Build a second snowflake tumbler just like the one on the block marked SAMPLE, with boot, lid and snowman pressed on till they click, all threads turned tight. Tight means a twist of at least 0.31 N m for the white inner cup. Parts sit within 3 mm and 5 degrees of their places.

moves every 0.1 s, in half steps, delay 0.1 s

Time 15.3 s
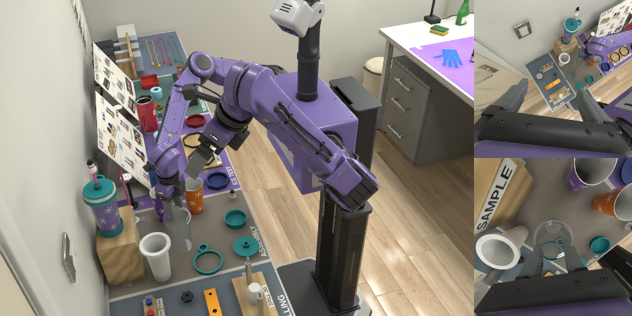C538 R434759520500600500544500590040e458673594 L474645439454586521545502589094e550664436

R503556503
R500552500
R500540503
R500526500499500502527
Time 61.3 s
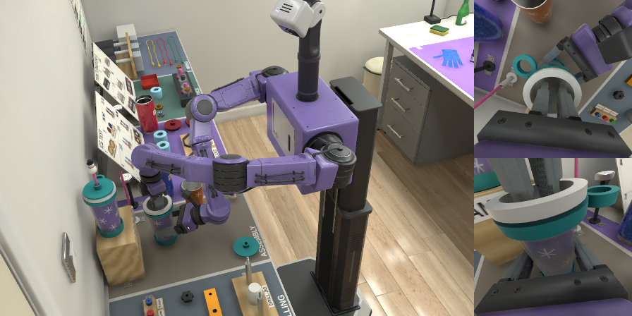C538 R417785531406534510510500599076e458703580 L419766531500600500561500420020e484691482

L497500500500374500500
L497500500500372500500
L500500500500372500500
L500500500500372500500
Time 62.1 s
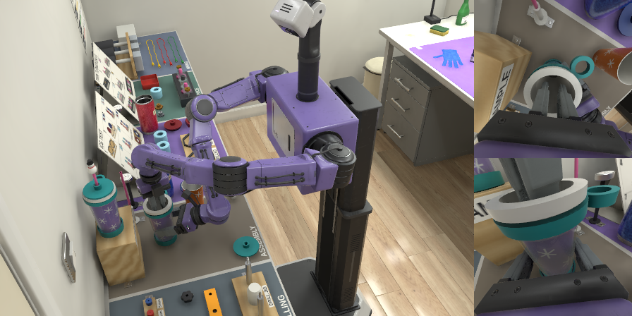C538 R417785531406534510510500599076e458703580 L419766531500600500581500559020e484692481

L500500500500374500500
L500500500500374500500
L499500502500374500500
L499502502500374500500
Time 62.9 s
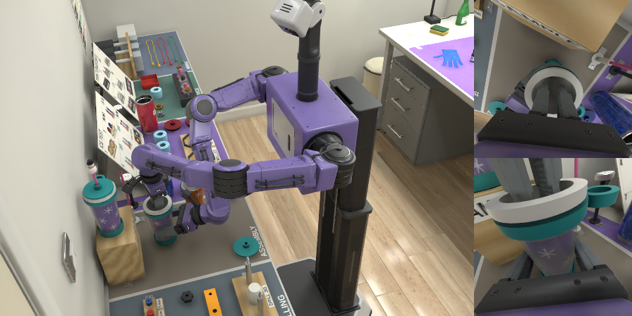C538 R417785531406534510510500599076e458703580 L419766531499600500442499582020e484694481

L499500502501374498500
L499500502500374500500
L498500499501374498500
L498502499498380499500
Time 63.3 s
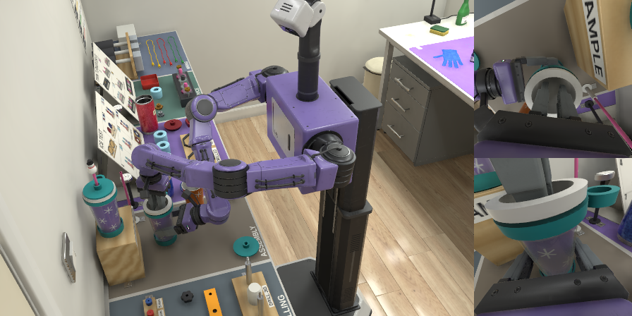C538 R417785531406534510510500599076e458703580 L419766531499600500402499519020e484694480

L498502499501392498500
L499502502500412500500
L499500502500436500500
L500500500500460500500
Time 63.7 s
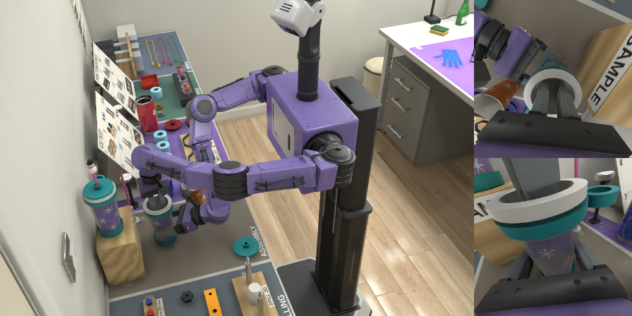C538 R417785531406534510510500599076e458703580 L419766531500600501410500457020e484695480

hold
L500500500500494500500
hold
hold
hold
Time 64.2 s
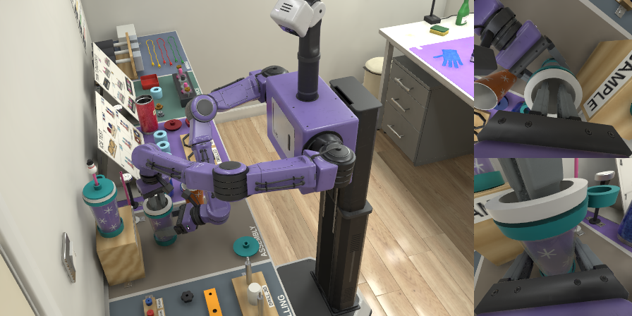C538 R417785531406534510510500599076e458703580 L419766531500600500416500446020e484696480

L498502499500506500536
L498504499500514500500
L498504499500534500500
L499502502500554500500
L499502502500582500500
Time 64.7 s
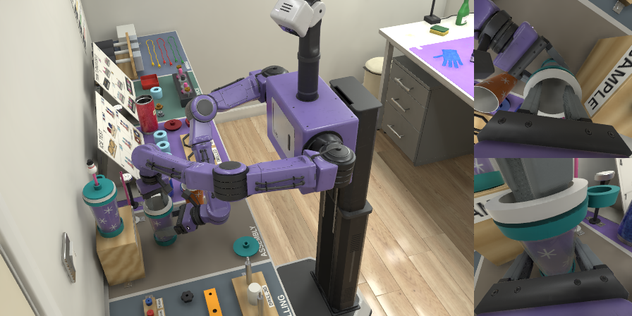C538 R417785531406534510510500599076e458703580 L419766531500600500412500452043e484696480

L499502502498602499500
L500502500500616500500
L500502500500618500500
L500502500499620502500
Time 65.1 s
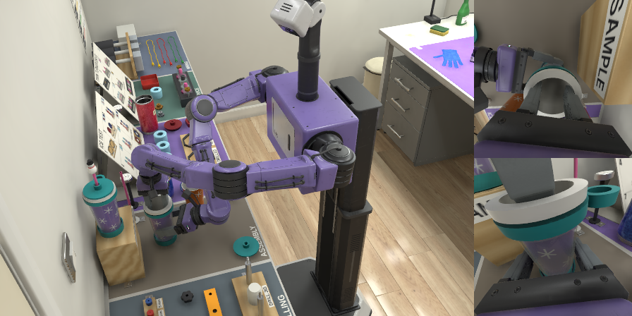C538 R417785531406534510510500599076e458703580 L419766531500600501400500507044e484695480

L500502500497618500500
L500502500497620500500
R496502502501500498500 L498502499499620502500
L498502499499620502500
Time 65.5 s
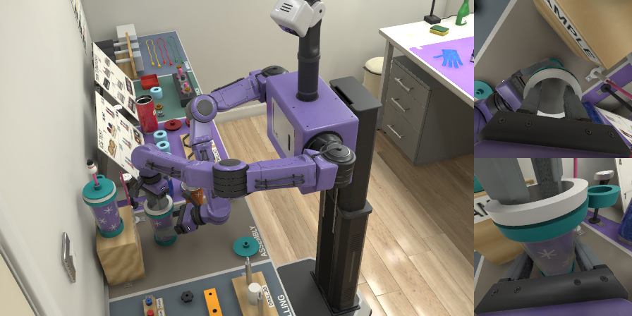C538 R417785531406534510511500599076e458703580 L419766531500600501430500572044e484694481

L498502499499620502500
L498500499497618503500
L498500499497618503500
L498500499499618502500
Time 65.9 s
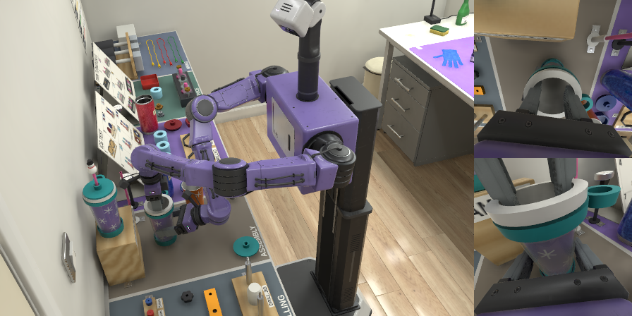C538 R417785531406534510511500599076e458703580 L419767531501600501496499600044e484693481

L497500497499620502500
L497500497499620502500
L498500499500618503500
L497500497500606503500
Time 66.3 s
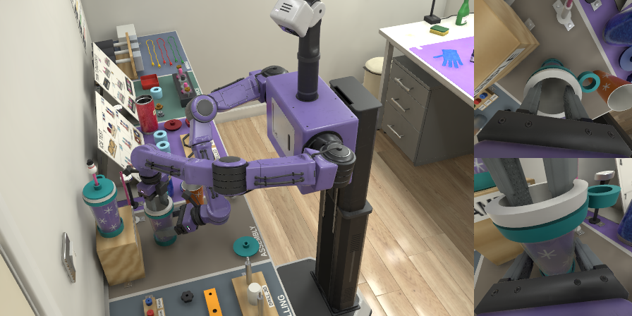C538 R417785531406534510510500599076e458703580 L419767531501600501564499577044e483693482

L497500497500590503500
L497500497500566503500
L497500497500548503500
L497500497500538503500
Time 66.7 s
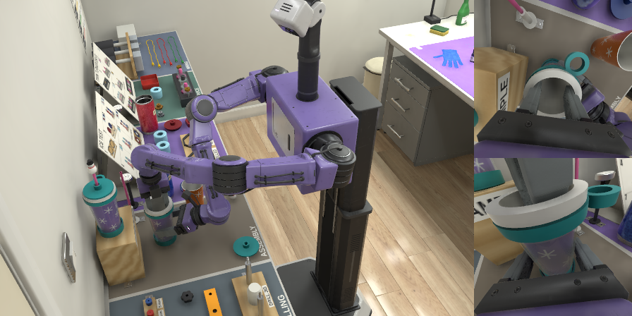C538 R417785531406534510510499599076e458703580 L419767531501600500596499529044e483692482

L497500497500534503500
L497500497500534503500
L497500497500534503500
L496500499500534503500
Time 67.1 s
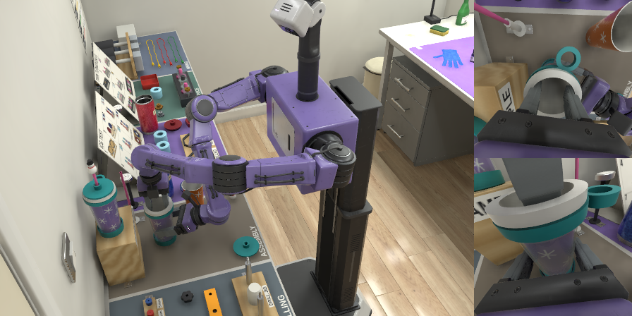C538 R417785531406534510510499599076e458703580 L419767531501600500600499507044e484692482

L496500499500534503500
L496500499500532503500
L497500497500532503500
L497500497502534501500
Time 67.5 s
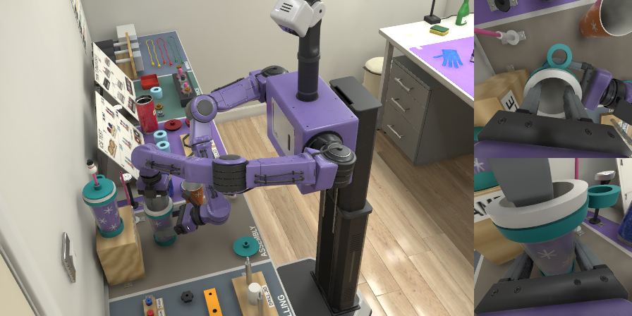C538 R417785531406534510510499599076e458703580 L419767531501600500599499486044e483692483

L497500497502534501500
L496500499502534501500
L497500500500534503500
L497500500500534503500
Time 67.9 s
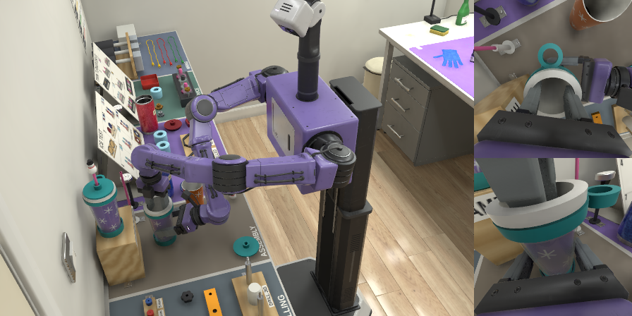C538 R416785531406534510510499599076e458703580 L419767531501600500594499466044e483692483

L497500497502534501500
L497500497502534501500
L497500497502534501500
L497500500502534501500
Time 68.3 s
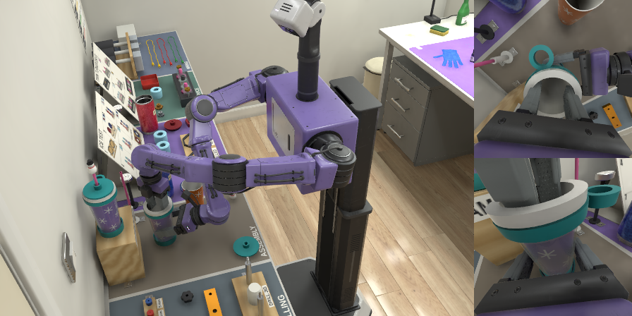C538 R416785531407534510510499599076e458703580 L419767531501600500585499447044e483691483

L497500500502532501500
L497500500502526501500
L497500500502520501500
L497500500502516501500
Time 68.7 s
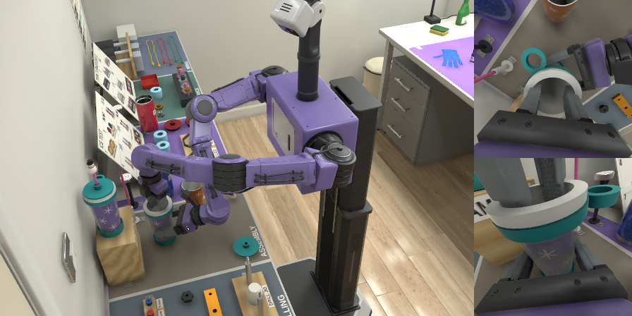C538 R416785531407534511511499599076e458703580 L419767531501600499574499432044e483691483

L497500500502514501500
L497500500502514501500
L497500500502514501500
L497500500502514501500
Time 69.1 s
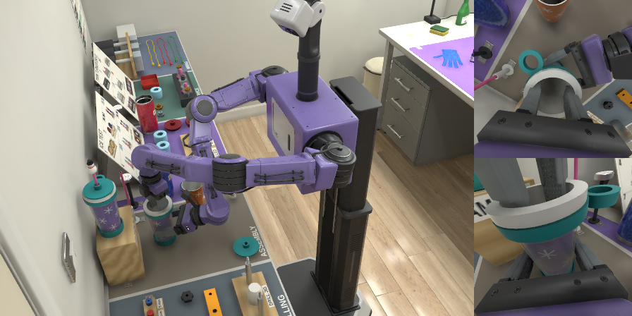C538 R416785531407534511512499599076e458704580 L419767531501600499568499427044e483691483

L498500499502514501500
R500500500500500500500 L500500500500496500500
hold
hold
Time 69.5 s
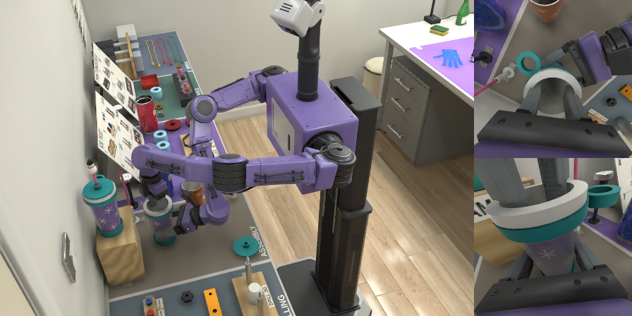C538 R416785531407534511512499599076e458704580 L419767531501600499564499423044e484691483

hold
L500500500
hold
hold
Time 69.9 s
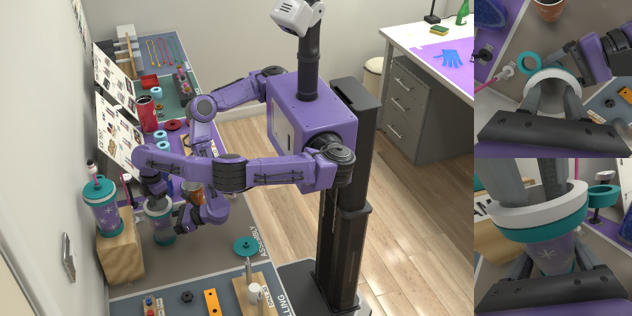C538 R416785531407534510510499599076e458703580 L419767531501600499566499425044e483691483

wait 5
R500500500500502500518 L500500500500498500490
L500500500500498500490
L497502503500500500488
hold
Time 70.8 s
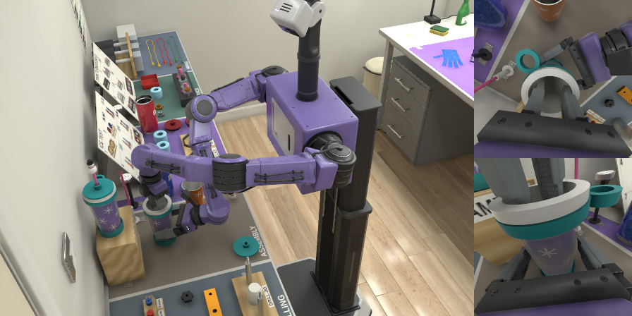C538 R416785531407534510511500599094e458703580 L419767531501600499567499425035e484691483

R499500502
L499502502
R502500501 L500492500502496501500
R508496499 L501470498500492503500
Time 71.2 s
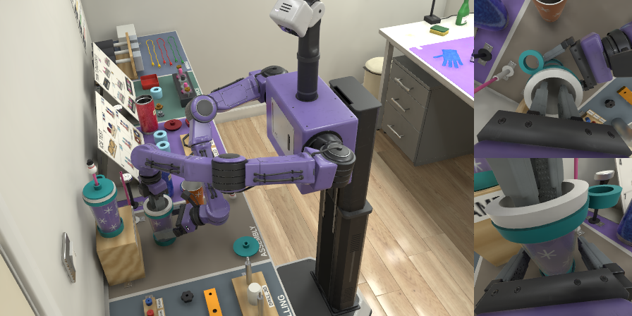C538 R416785531407534511511500599094e458704580 L418767531501600499567498425024e483691483

R518492500500502500500 L501442498500482503500
R532488496 L501410496499472504500
R546484495 L502396491500460506500
R558478494 L505410475502448510500
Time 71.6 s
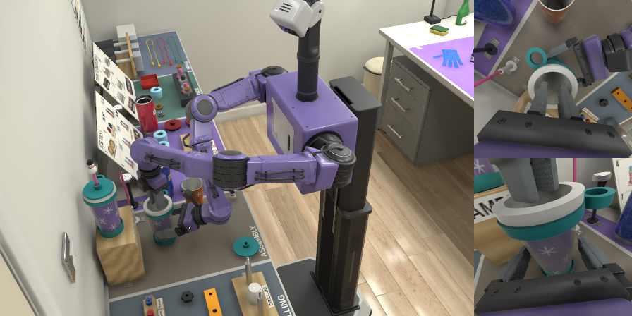C538 R419784531407534512512500599094e458702579 L419759531500600499573500432024e484687482

R563468493 L509440461504438511500
R558456494500500500500 L512474445504434511500
R546438495 L512496439505432512500
R527412502503500500500 L513510438505434512500
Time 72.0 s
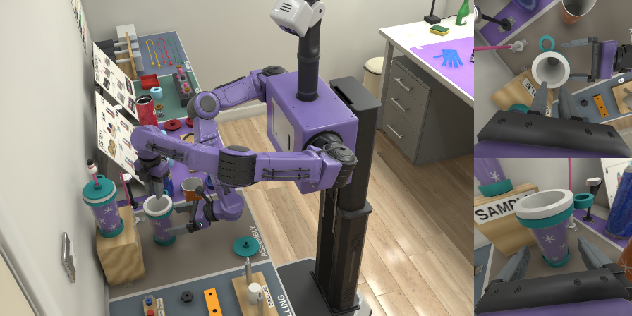C538 R429779530407534511512500599094e461698576 L420746525493600499592506461024e489679474

R514396517508500496500 L513514438507432511500
R509396549519496490500 L515514439507434511500
R511410580530494483500 L513514438507432511500
R516426602538492480500 L513514438507434511500
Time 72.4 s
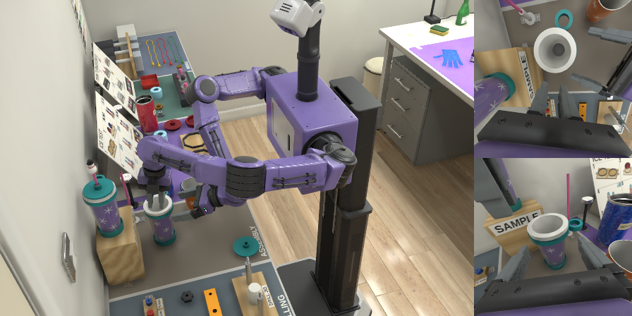C538 R433763532408536512511495599094e461683580 L422748514486599499599514501024e494679463

R518436612544492479500 L514514436508434512500
R517442616546492476500 L516514438508434512500
R510452610545492475500 L517514436511434512500
R494472589535494474500 L514514436512434513500
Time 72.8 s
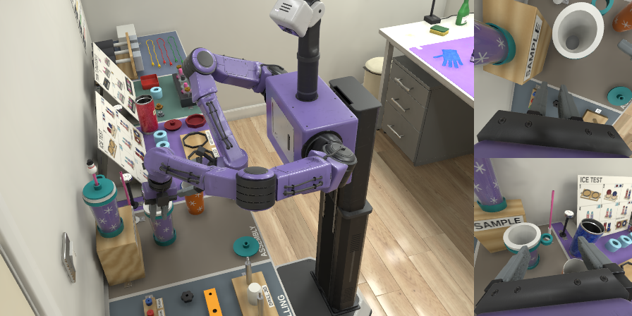C538 R437751551412544516502470595094e460668597 L425751503480598497589520541024e500681453

R482496558523492475460 L514514436512434513500
R493512518515486479460 L513514438514434514500
R517524480508476481463 L514514436515434513500
R545532449504462480500 L514514436517436514500
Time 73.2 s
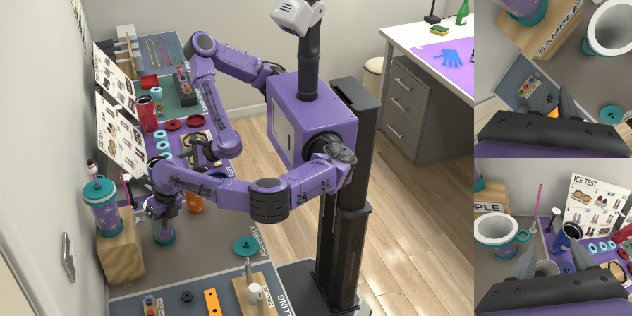C538 R435748563418554520491455589053e459663612 L427753492473596495563521574024e508683445

R561538434504450477500 L516514435518436513500
R569542427505442473500e487522503 L514514436518436515500
R570546426503440471500 L513512438518436515500
R571546424503440471500 L513512438518436515500
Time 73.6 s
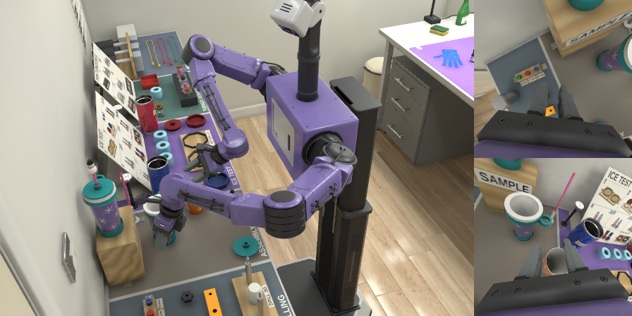C538 R444754553424564500462455581042e457667612 L430755480467594494528516595024e516687438

R574546424503440471500 L513512438518438515500
R576546425504440470500 L514512443517444514500
R577546427504440470500 L511510452514454512500
R578544429503440469500 L508506465509466508500
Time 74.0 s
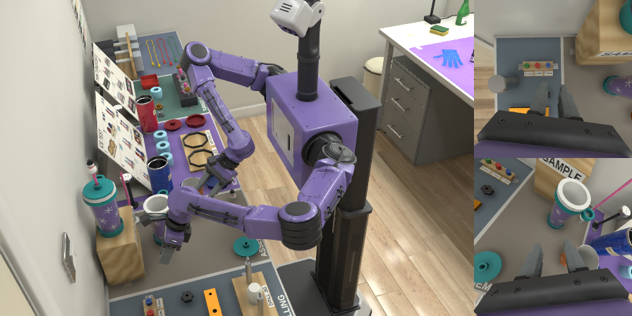C538 R457762540440577477429462560042e454673611 L432758469461592491489505599024e524690433

R579544431502438470500 L505504478505478504500
R578544432502438470500
R579544431503438471500 L500502497502496501500
R581542432504440470500
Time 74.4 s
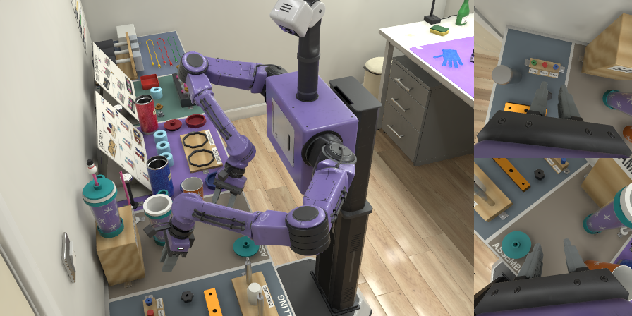C538 R471770527466586462407476528042e451681610 L433759465460591489473500596024e527692431

R578542435504442470500 L500500500500500500500
R569544443502446473500
R556546455501454477500
R536544473500468484500
